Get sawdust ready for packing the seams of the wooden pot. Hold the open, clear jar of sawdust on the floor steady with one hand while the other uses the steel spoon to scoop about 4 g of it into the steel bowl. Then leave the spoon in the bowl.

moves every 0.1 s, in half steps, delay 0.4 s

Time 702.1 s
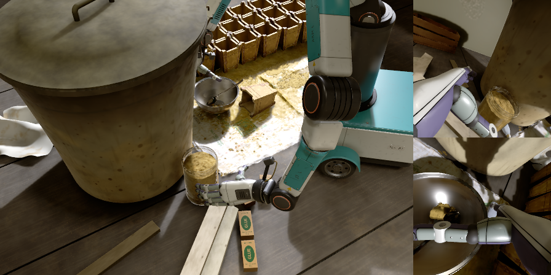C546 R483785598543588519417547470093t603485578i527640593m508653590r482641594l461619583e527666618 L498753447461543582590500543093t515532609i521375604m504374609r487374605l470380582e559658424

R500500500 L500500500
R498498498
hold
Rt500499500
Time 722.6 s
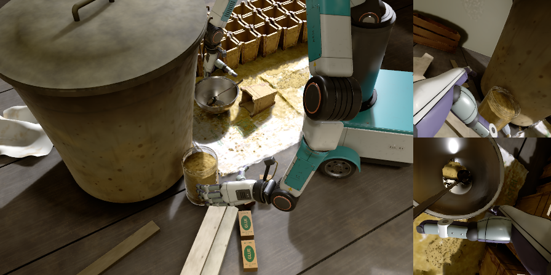C546 R505787615563573526426567489093t603494583i525634599m504640607r483636599l462617585e532666626 L499753447461543582590500543093t515532609i521375604m504374609r487374605l470380582e560659424

Rt500501500
Rt500499500 L500498498
hold
hold
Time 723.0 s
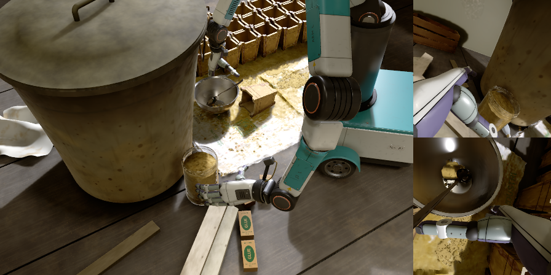C546 R509787614565574518425566495093t603493583i525634599m504640607r483636599l462617585e535666629 L498753448461543582590500543093t515532609i521375604m504374609r487374605l470380582e559659424

R500498500t500501500
hold
R500498500500500498500t500501500
R502498506502500496500t500499500
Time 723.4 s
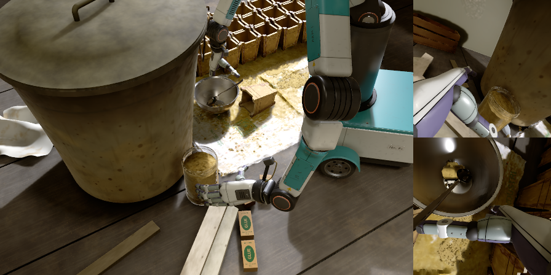C546 R510787614565574517425566496093t603493583i525634599m504640607r483636599l462617585e535666630 L498753447461543582590500543093t515532609i521375604m504374609r487374605l470380582e559659424

R509496509502498494500
R513496513502496494500
R513496515502496494500t500501500
R515496513502496494500
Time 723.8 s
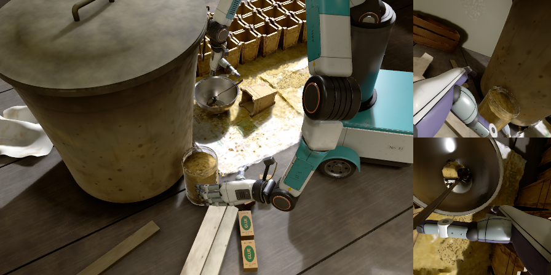C546 R510787614566574517426567496093t603494583i525634599m504640607r483636599l462617585e535666630 L498753447461543582590500543093t515532609i521375604m504374609r487374605l470380582e559658424

R519496511502494496500t500501500 L500500502
R521498507502492496500t500499500
R519498507502490496500e496494504
R519498507502490498500 L500498500
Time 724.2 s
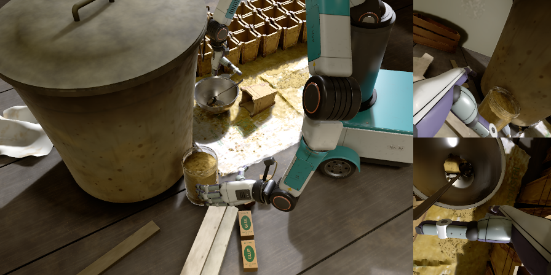C546 R512786617568570519429570496093t603493582i525634599m504640607r483636599l462617585e535665630 L498753447461543582590500543093t515532609i521375604m504374609r487374605l470380582e559659424

R517498507502490498500t500501500
R519498507502492496500
R514498505502492498500t500501500
R508498503t500499500
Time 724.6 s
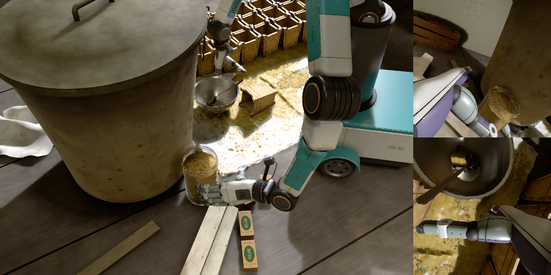C546 R516786619570568523431573493093t603494583i525634599m504640607r483636599l462617585e536665632 L498753447461543582590500543093t515532609i521375604m504374609r487374605l470380582e559659425

hold
hold
Rt500501500
hold
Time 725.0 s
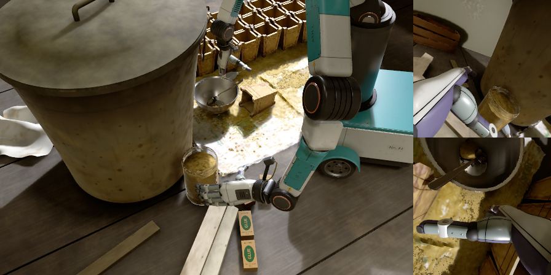C546 R520785621569566530434574489093t603494582i525634599m504640607r483636599l462617585e536664633 L498753447461543582590500543093t515532609i521375604m504374609r487374605l470380582e559659424

Rt500501500
R500496500t500499500
R500484498
R498472494
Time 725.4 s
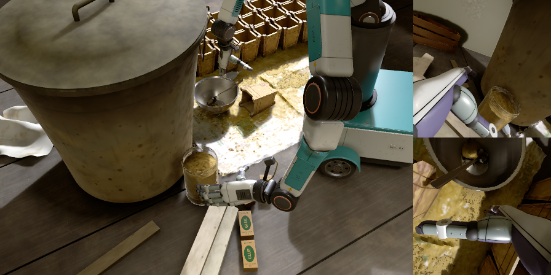C546 R520785621569566530434574489093t603493582i525634599m504640607r483636599l462617585e536664633 L499753447461543582590500544093t515532609i521375604m504374609r487374605l470380582e560658424

R499466492t500501500
R503466490500504502500
R517472487503510508500 L502500498
R529480482503516512500t500499500
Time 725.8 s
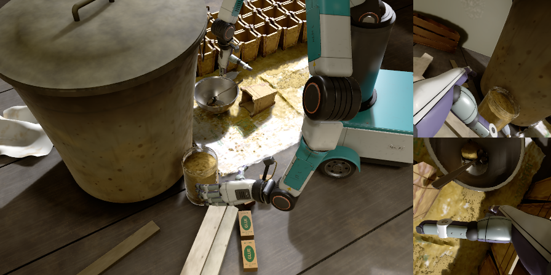C546 R520784620569566530434574489093t603493583i525634599m504640607r483636599l462617585e536663635 L498753448461543582590500543093t515532609i521375604m504374609r487374605l470380582e559659424

R537484481503520514500
R535486481501522516500e528492528 L500498500
R529488484497524518500t500501500
R521490488495526516500
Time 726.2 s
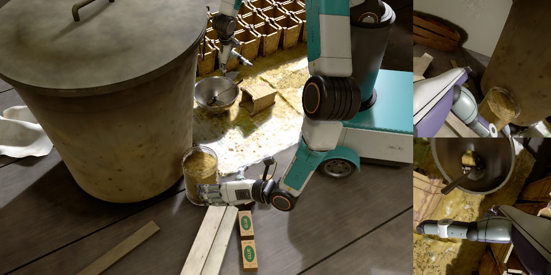C546 R522777618568568528431572492093t603494582i525634599m504640607r483636599l462617585e537658641 L498753447461543582590500543093t515532609i521375604m504374609r487374605l470380582e559659424

R517490491493528517500t500501500
R517490491493528517500t500499500
R518490493495526516500
R516492493495522514500
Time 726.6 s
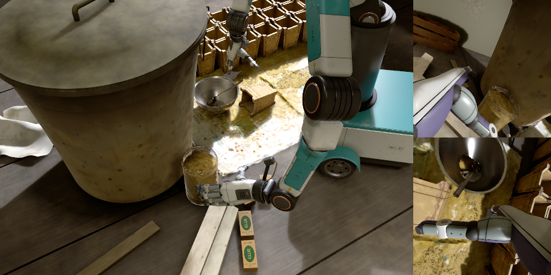C546 R529774614562576518422563504093t603493582i525634599m504640607r483636599l462617585e544656647 L498753447461542582590500543093t515532609i521375604m504374609r487374605l470380582e559659424

R514494495497516510500t500501500
R508498497498510506500
R502498498498504502500
Rt500499500
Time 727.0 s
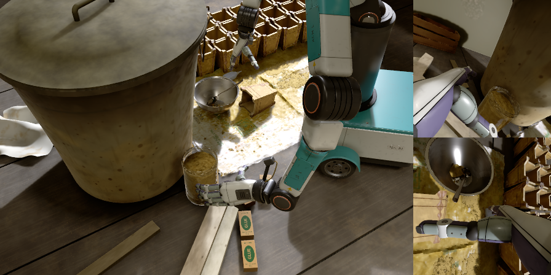C546 R532773611556583504418554517093t603494583i525634599m504640607r483636599l462617585e554656652 L498753447461543582590500543093t515532609i521375604m504374609r487374605l470380582e559658424

hold
hold
Rt500501500
Rr500501499l501499501
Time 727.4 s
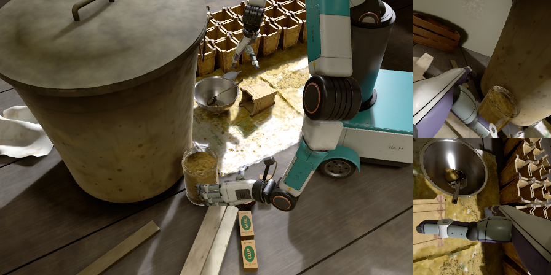C546 R534772610550587496416549524093t603494582i525634599m504640607r483636599l462617585e558656654 L498753447461543582590500543093t515532609i521375604m504374609r487374605l470380582e559658424

Rt492498508i500496504m500498501r500500499
Rt470492525i499486511m501490507r501480514l501494506
Rt442493535i499479516m501480512r503435518l504468517
Rt430498528i499478513m502475512r506409494l513433506
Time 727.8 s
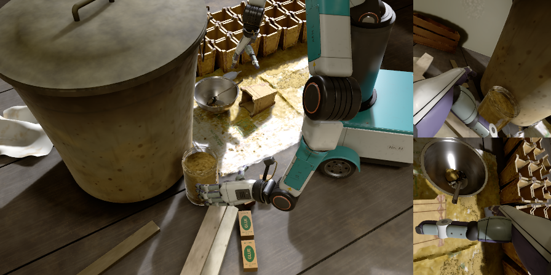C546 R534772610550587496416549524093t603493582i525634599m504640607r483636599l462616585e558656654 L498753447461543582590500543093t515532609i521375604m504374609r487374605l470380582e559658424

Rt447503514i499484508m501477508r507422465l517430486
Rt472503504i499490505m501485504r505459462l517453468
Rt489502500 L500500500
Rt494501499 L500500500
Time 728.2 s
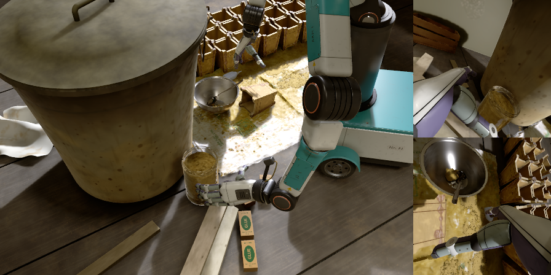C546 R534772610550587496416549524093t559485614i525617612m505625617r485592619l464595600e558656654 L498753447461543582590500543093t515532609i521375604m504374609r487374605l470380582e559658424

R502500502m500499500l501500499 L498498502
Rt513510502i501506497m500502499r500500501
Rt545537498i502517491m499514496r498507515l499502505
Rt558566481i503530480m499528489r493546537l492521525
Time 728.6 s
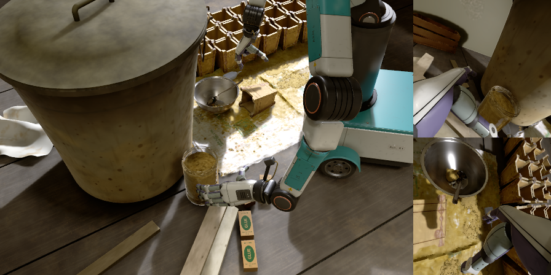C546 R534772610550587496416549524093t519489623i524605619m506606623r491532581l481534575e558656654 L499753447461543582590500544093t515532609i521375604m504374609r487374605l470380582e560659424

Rt538584461i502527478m498535480r493584528l483556527
R500498498t497579456i501516485m499528480r494592499l479576505 L502500498
Rm499515487l486560487
Rt483521488i500504496l493528485
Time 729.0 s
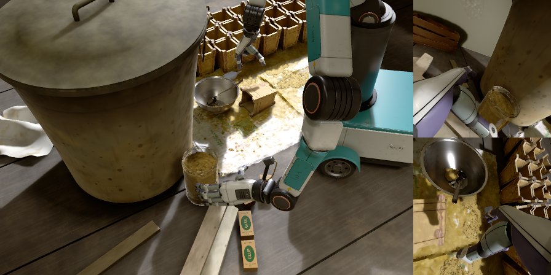C546 R534772610550587496416549524093t536501624i524611616m506610622r491533584l481534574e558656654 L498753448461543582590500543093t515532609i521375604m504374609r487374605l470380582e559658424

R500500500t491504500i501499501m500494505r499509492l497508493
Rt493495509i502491509m500455524r501484511l499497503
Rt488487514i502478518m500405510r504432517l506465516
R500500500t481482515i501476518m501397473r508399486l517429503
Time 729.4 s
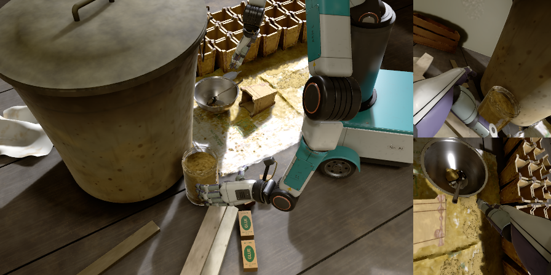C546 R534772610550587496416549524029t564599577i526638595m505648600r483633602l460612590e558656654 L498753447461543582590500543093t515532609i521375604m504374609r487374605l470380582e559659424

Rt479484509m502431453r507416457l521425475 L500500500
Rt487491503i500491505m501474463r505459457l508451465
R498498500l508483473 L500498500
Rt499497500m500498494r500498491l505497490
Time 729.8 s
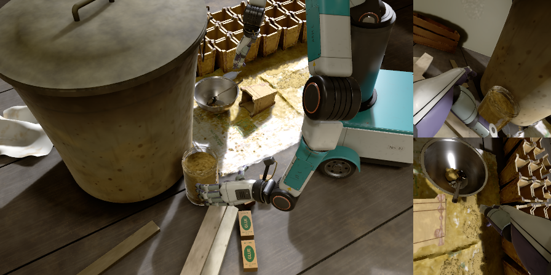C546 R534772610550587496416549524000t550592589i529624608m504575622r485590619l463593600e558656654 L498753447461543582590500543093t515532609i521375604m504374609r487374605l470380582e559659424

R500500500500500502500t499497501r500499494l503499495
R498508506503502508500t499498501r500499497
R497516514507502514500m500500499r500499498
R493524521512502523500r500500499e517516491
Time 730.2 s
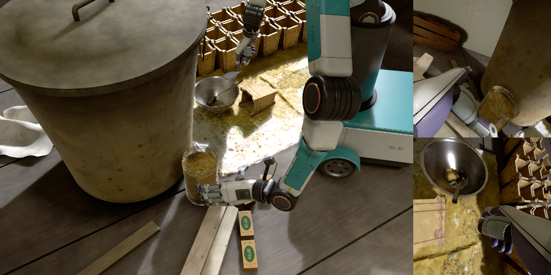C546 R534772610550587496416549524000t534581594i529611616m506530577r492527573l480529568e558656654 L498753447461543582590500543093t515532609i521375604m504374609r487374605l470380582e559659424

R492532523512504529500
R490536527512504533500
R488538529515504535500 L500500500
R488538529517504535500
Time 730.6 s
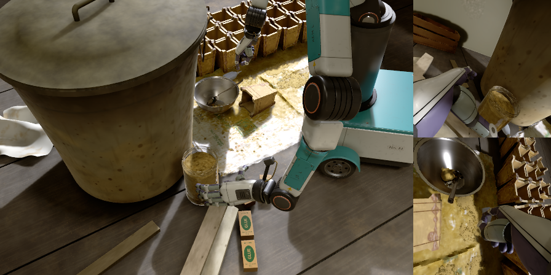C546 R533774612543590499413542527000t533578594i529610616m506529574r492526569l481528564e560657653 L498753447461543582590500543093t515532609i521375604m504374609r487374605l470380582e559658424

R488538527517504535500
R488538529515504535500e517542457
R490538527514502533500
R490536523512502527500
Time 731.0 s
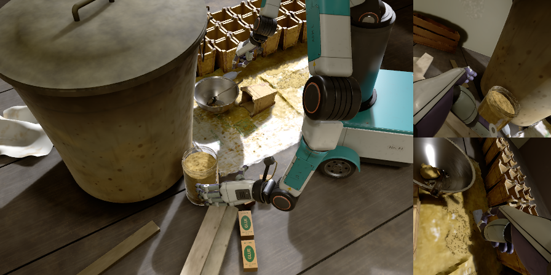C546 R529783619520598508407516532000t533578594i529611616m506529574r492526569l481528564e566663649 L498753447461543582590500543093t515532609i521375604m504374609r487374605l470380582e559659425

R491532517507502518500
R493528515505502510500
R493526513
R497526508
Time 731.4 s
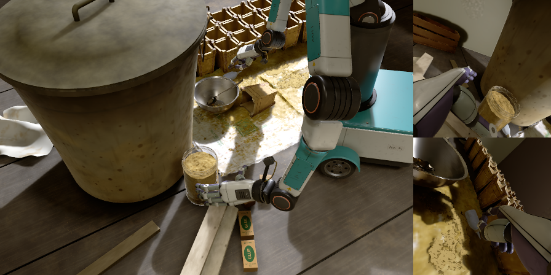C546 R526792625496598518407490535000t533578595i529611616m506529574r492526569l481528564e570673640 L498753447461543582590500543093t515532609i521375604m504374609r487374605l470380582e559659425

R498522504500500500500
R498520500
R500518500
R506510494496502498500
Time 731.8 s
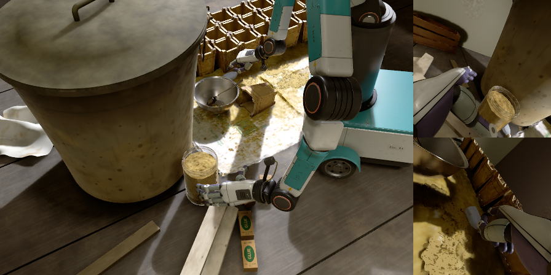C546 R524798628490597521408483535000t533578594i529611616m506529574r492526569l481528564e570679631 L498753447461543582590500543093t515532609i521375604m504374609r487374605l470380582e560659424

R509502487492502497500t500499501
R509498483492502495500i501498501
R509496481492502495500t500498502
R507496483490502495500
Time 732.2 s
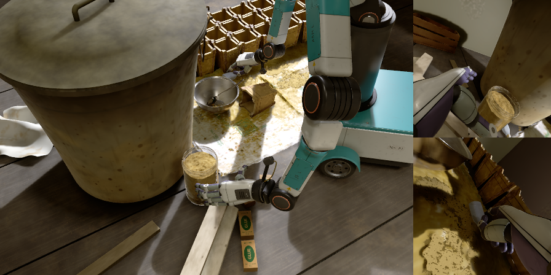C546 R524802628490597520408483536000t533579593i529611615m506529574r492526569l481528564e569682625 L498753448461542582590500543093t515532609i521375604m504374609r487374605l470380582e559659425

R509496487490502495500
R509496485492502495500
R509496487492502495500
R509496489492502497500
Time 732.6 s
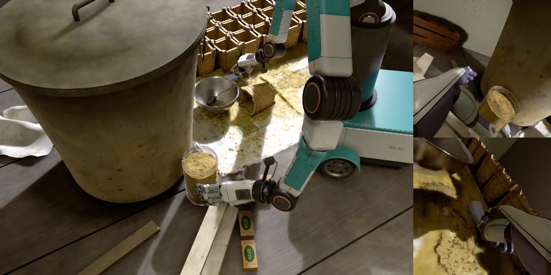C546 R526802625493599514408488539000t533578594i529611615m506529574r492526569l481528564e570681627 L498753447461543582590500543093t515532609i521375604m504374609r487374605l470380582e559659425

R507494489492502497500e497492514
R504482494492504497500t500501500e496484526
R496470500494506498500
R496462500494508498500
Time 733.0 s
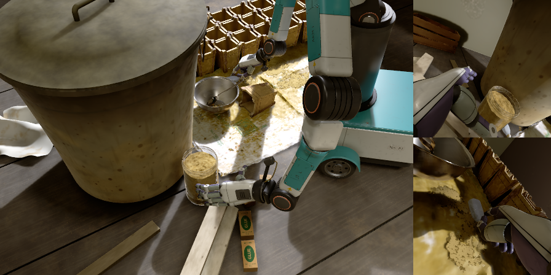C546 R528801622497600507409495540000t533577595i529610616m506529574r492526569l481528564e571679630 L498753447461543582590500543093t515532609i521375604m504374609r487374605l470380582e559659425

R500460494494510498500
R501460488498514498500
R501460484500516500500
R501464486500514500500
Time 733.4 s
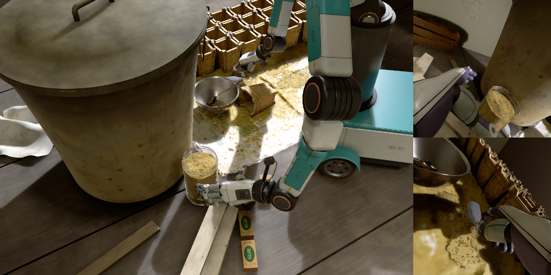C546 R529797620499600502410498544000t533578595i529610616m506529574r492526569l481528564e571676635 L498753447461543582590500543093t515532609i521375604m504374609r487374605l470380582e559659424

R503472490500510500500e499490512
R502484494500506500500
hold
hold
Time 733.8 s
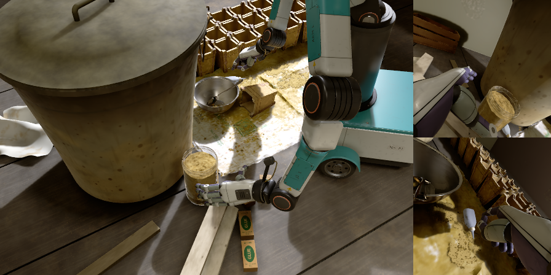C546 R529788618500600500415500553000t533578595i529610616m506529574r492526569l481528564e573672642 L498753447461543582590500543093t515532609i521375604m504374609r487374605l470380582e559659425

hold
hold
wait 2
R498502500
hold
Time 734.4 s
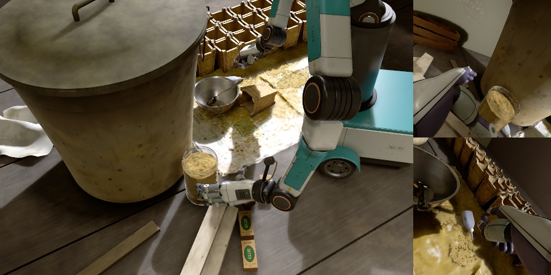C546 R529785616500600500417500556000t533578595i529610616m506529574r492526569l481528564e573670643 L498753447461543582590500543093t515532609i521375604m504374609r487374605l470380582e559659425

hold
R502498500
hold
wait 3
Rt500499500
